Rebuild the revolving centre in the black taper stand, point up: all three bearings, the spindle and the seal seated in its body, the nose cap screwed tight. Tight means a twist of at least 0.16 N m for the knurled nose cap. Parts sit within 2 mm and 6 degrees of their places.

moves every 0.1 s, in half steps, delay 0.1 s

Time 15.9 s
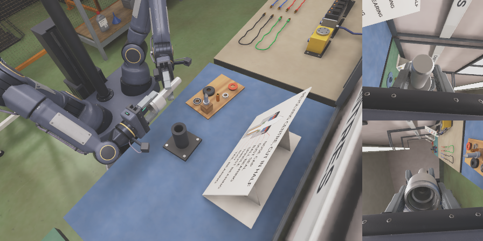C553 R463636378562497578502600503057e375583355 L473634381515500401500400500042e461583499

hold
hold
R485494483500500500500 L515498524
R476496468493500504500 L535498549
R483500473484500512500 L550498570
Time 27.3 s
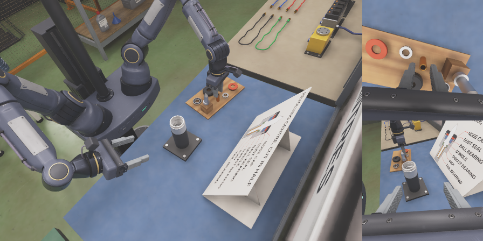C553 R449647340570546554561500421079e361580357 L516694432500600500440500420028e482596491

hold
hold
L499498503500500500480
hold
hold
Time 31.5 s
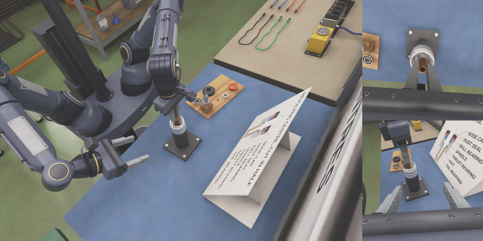C553 R449647340570546554561500421079e361580357 L474660376500600500440500420015e477593454

hold
hold
L502498503
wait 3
L498508501
L500518500502500499500
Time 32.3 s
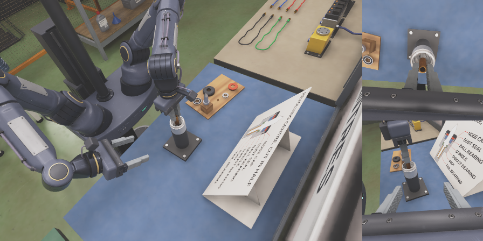C553 R449647340570546554561500421079e361580357 L474660376500600500440500420015e477594454

L501526502
L499530503
L498530504
L499528503
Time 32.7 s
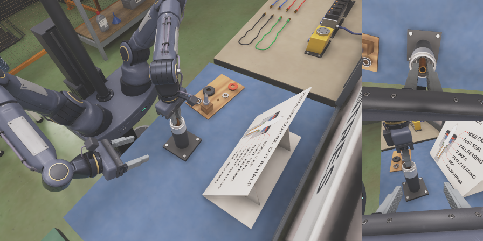C553 R449647340570546554561500421079e361580357 L474666376500600501440501420015e478595453

L499516503
hold
hold
L499498503500500500515
L499500503500500500503
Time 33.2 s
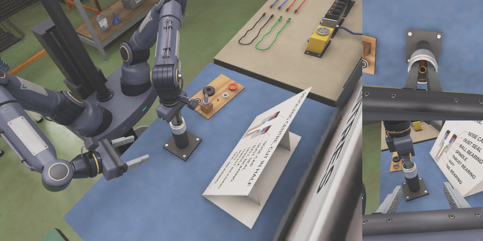C553 R449647340570546554561500421079e361580357 L474669376500600501440501420015e478595453

hold
hold
hold
hold
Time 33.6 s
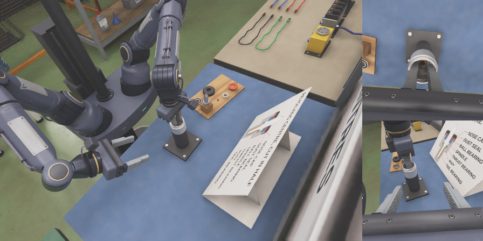C553 R449647340570546554561500421079e361580357 L474669376500600501440501420018e478595453

hold
L499470503
L504442507500500500503e496490512
L524438532e499486536
L548460562500500500507e502484560
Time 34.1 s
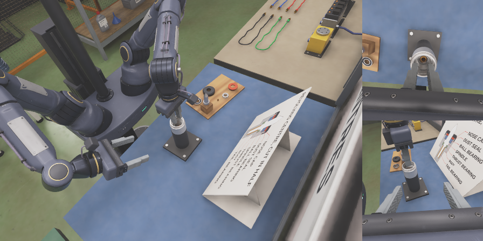C553 R449647340570545555561500421079e361580357 L475662377500600501440501420018e477594454

L563488579e503486573
L568512583500500500503e505492572
L570526586e505496570
L570530586500500500504
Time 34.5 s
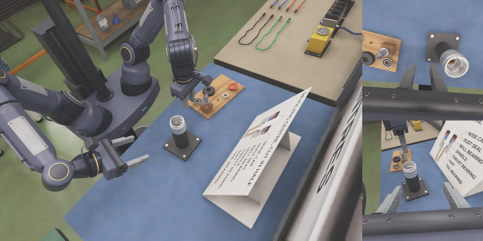C553 R449647340570546555561500421079e361580357 L488661393500600501440501420028e478591468

L570530586
L569532585500500500503
L569532585
L570532586500500500503
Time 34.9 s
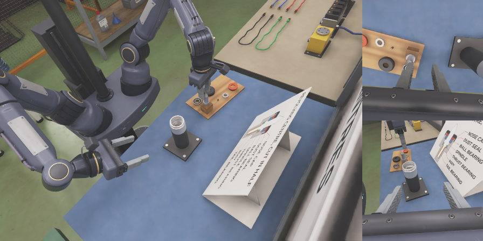C553 R449647340570546554561500421079e361580357 L505669413500600500440500420035e477591484

L568530583e503510543
L568534583500500500503e508514540
L564546578e513518532
L555558567e517522524
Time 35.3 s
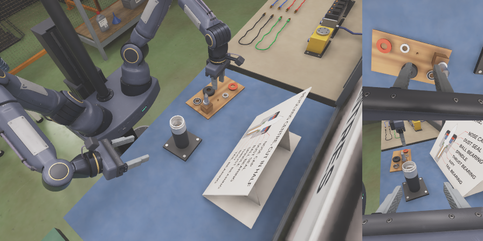C553 R449647340570546554561500421079e361580357 L518675428500600500440500420041e478592491

L538576550
L522584529
L508580514
L500560504499500498504
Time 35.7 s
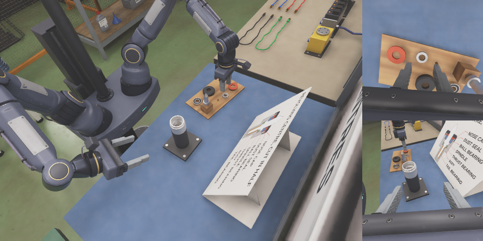C553 R449647340570546554561500421079e361580357 L526693437499600500440500420041e484599494

L498534501
L497510499
hold
L498498501500500500504
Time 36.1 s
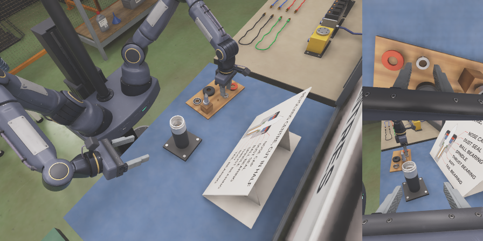C553 R449647340570546554561500421079e361580357 L525698437500600500440500420045e486601493

L498498501500500500497
hold
hold
hold
hold
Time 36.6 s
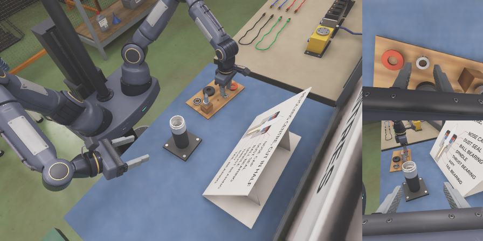C553 R449647340570546554561500421079e361580357 L525698437500600500439500420042e486601493

L497498499
hold
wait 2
L498512501
L500524500
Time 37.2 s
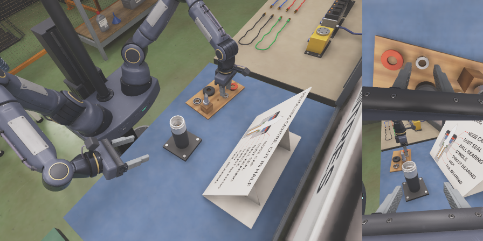C553 R449647340570546554561500421079e361580357 L525698437500600500439500420042e486601493

L500530500
L498522501
L497514502
hold
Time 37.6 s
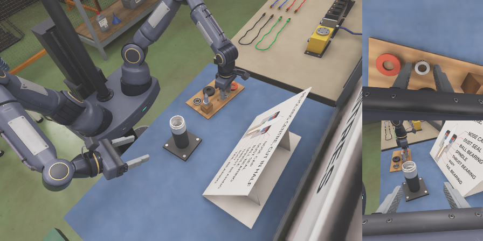C553 R449647340570546554561500421079e361580357 L525703437500600500440500420042e488603492

hold
L498498501500500500479
hold
hold
hold
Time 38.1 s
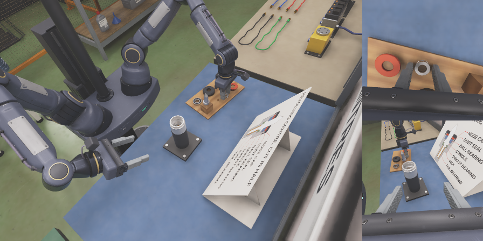C553 R449647340570546554561500421079e361580357 L525704437500600500440500420030e488603492

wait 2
L498496501
L498480501
L498460501e488488507
L500442500e482480509
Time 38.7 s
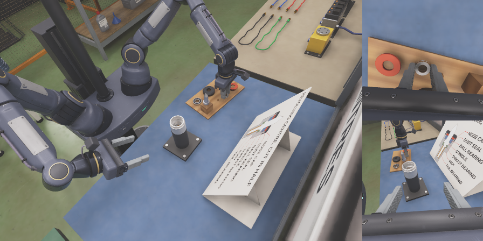C553 R449647340570546554561500421079e361580357 L525703437500600500440500420028e487603492

L498434501e478478506
L497440499e479480504
L497456499e485486502
L498476501e494494501
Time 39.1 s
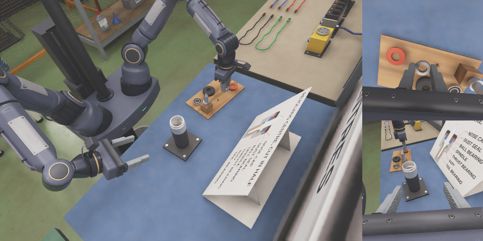C553 R449647340570546554561500421079e361581357 L525689437500600500439500420028e482597494

hold
hold
hold
L496474498
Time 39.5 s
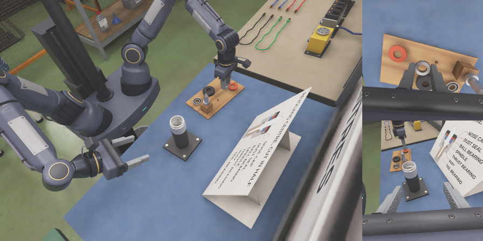C553 R449647340570546554561500421079e361580357 L525687437500600500440500420028e482597494

L490448492
L472436470
L453444447
L440454429502500499500
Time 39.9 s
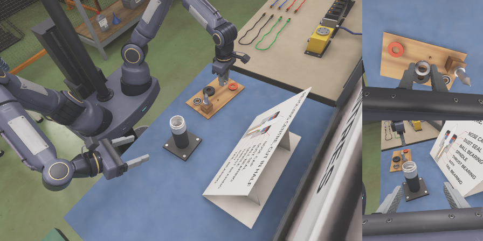C553 R449647340570546554561500421079e361580357 L520677431500600500440500420028e478593492

L434462423
L431470423e502496466
L433472426e507500465
L433472426
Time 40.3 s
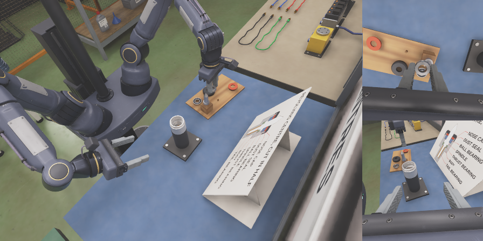C553 R449647340570546554561500421079e361581357 L508670417500600501440501420028e477591487

L434470423
L433472422
L432472424
L433472426
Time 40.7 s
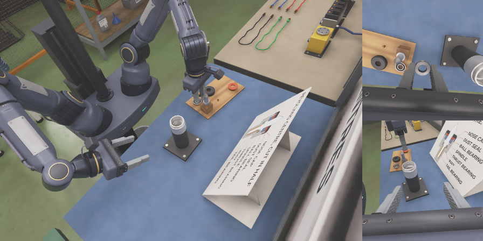C553 R449647340570546554561500421079e361580357 L494665400500600501440501420028e478591477

L432472424e503508437
L436476427e503512437
L441480431
L452490445
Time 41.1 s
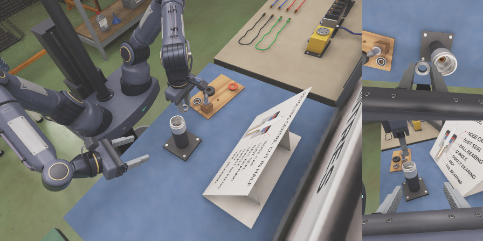C553 R449647340570546554561500421079e361580357 L481659384500600501440501420028e478592464

L463498459
L479514478
L489524490
L496520500
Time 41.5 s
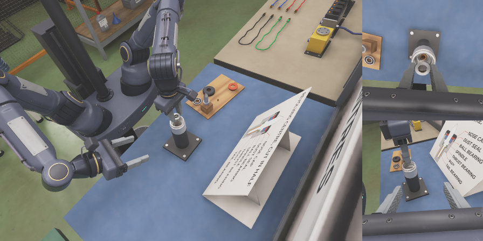C553 R449647340570546554561500421079e361580357 L474661376500600501440501420028e477593454

hold
L499500503
hold
hold
L499504503499500503500
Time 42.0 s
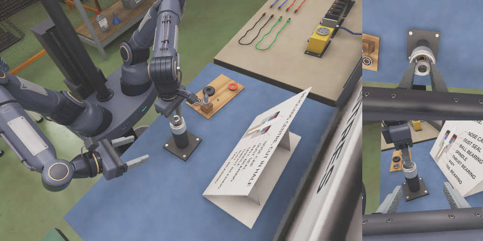C553 R449647340570546554561500421079e361580357 L474662376500600501440501420028e477594454

L499510503
L499512503
L499512503
L499506503498500501500
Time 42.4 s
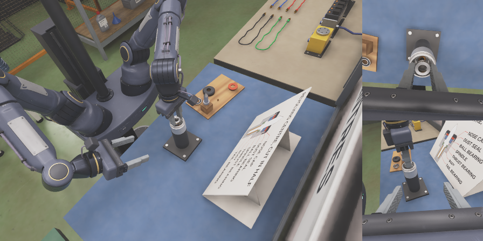C553 R449647340570546554561500421079e361580357 L474665376499600500440500420028e478595454

hold
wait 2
L499500503500500500514
L499500503500500500507
hold
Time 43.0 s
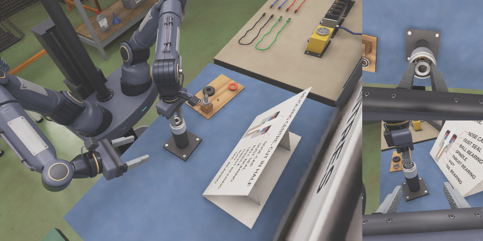C553 R449647340570546554561500421079e361580357 L474665376498600500440499420028e478595454

hold
hold
hold
hold
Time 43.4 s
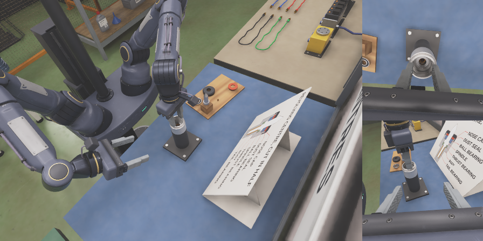C553 R449647340570546554561500421079e361580357 L474665376498600500440499420035e478595454

hold
L502472508
L513452520
L533462550499500498503e500486549
L551496579e506488571
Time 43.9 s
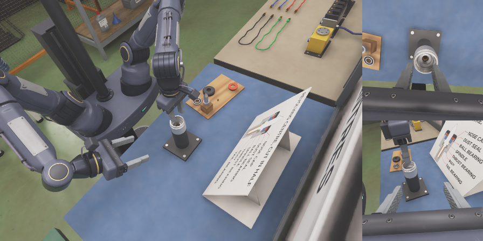C553 R449647340570545555561500421079e361580357 L476659379499600500440499420035e477593456

L560518594e504488580
L560528594500500500497e499490578
L559532593e496492570
L561534592e492494566
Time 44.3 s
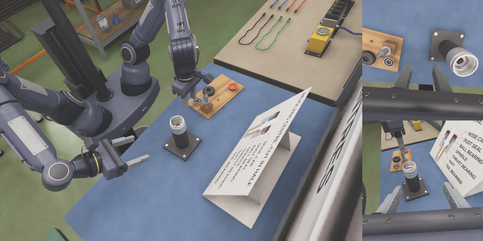C553 R449647340570546555561500421079e361580357 L488664398499600499440499420038e478591472

L556532587e491496557
L549534580502500499500e492498547
L539534563e497500533
L525532541e502504518
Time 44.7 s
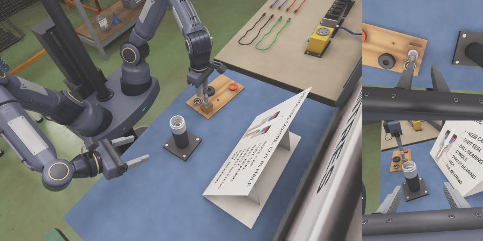C553 R449647340570546554561500421079e361580357 L500671415499600500440499420032e476589485

L512518519e502504508
Le501502502
hold
L498498501
L498502501
L498524501499500498500
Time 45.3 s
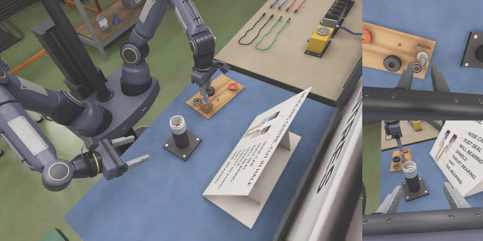C553 R449647340570546554561500421079e361580357 L502674419499600500440500420032e476590488

L497544502
L498550504
L499540503
L498524501
